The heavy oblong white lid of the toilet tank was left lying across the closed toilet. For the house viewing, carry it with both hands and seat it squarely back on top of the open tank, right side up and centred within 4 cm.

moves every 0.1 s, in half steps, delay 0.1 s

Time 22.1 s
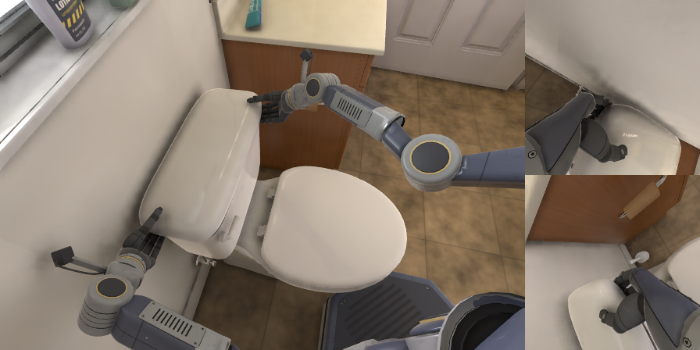C558 R485651408403519512523586545045t520523624i519588625m503579626r487572621l472586610e571611323 L428650316529519594555417500073t515493624i522399625m504412625r489417621l473410609e497639234

R498502499t498526492i501480499m501488498r500498500 L494516465t500509500i500498500m503491498r498478498l500493497
R498502496502498504500t500506499i500496500m500497500r500499500l500501500 L501502466t500516500i500495499m502485499r500489500l500488495
R496504495t500499500i500501500m500501500r500501500 L506498459i500494499m498489501r500496501
R496506495t500497500i500502500m500502500r500502500l500502499 L509492452
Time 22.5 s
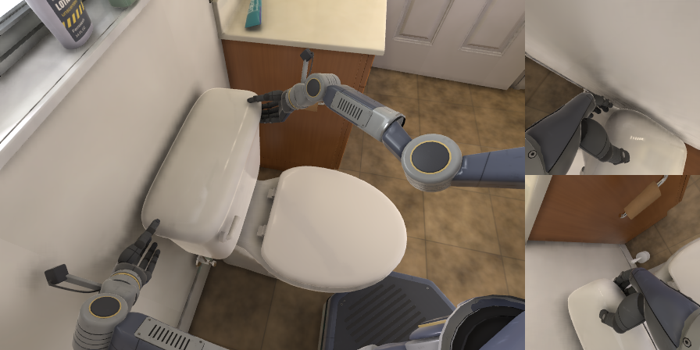C558 R485650408402519512522586546047t520522624i519589625m503580626r487572622l472587610e572611323 L426651306528520594556417502096t515508624i522395624m507396624r487395621l472400604e498640231

R498510493t500496500i500503500m501504500r501504500l500503499 L516484452r500502501e514504475
R502512491t499493500i500504500m501505500r501508500l500506498 L525480454r500501500
R507516490t498487500i501507500m501509499r501515500l500507498 L530478457i499502501m499501500
R514522488t497489500i502507500m500509499r500516499 L533478463i499503501
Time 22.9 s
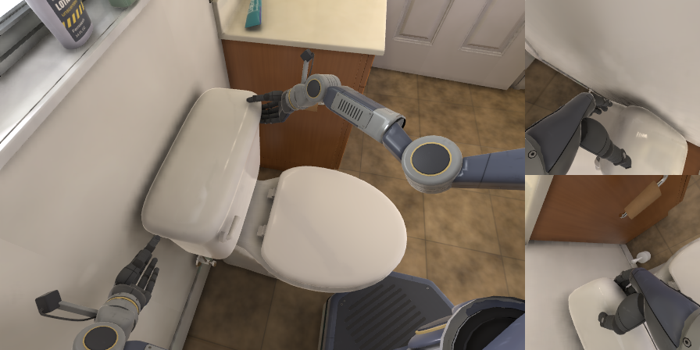C558 R485650407402518512521586546057t519516624i519594625m504583626r488576622l472592608e571612322 L430648297527521594556417502096t515509624i522394624m504397625r487397622l472399604e502641227

R521528488t497493500i502503500r500516499l500501500 L533480470
R530536487i501501500m500506499r499516499l500499500 L530484477
R534540488r498517500l500497501 L525486484
R533544490t499500500r498518499l500496501 L520488490
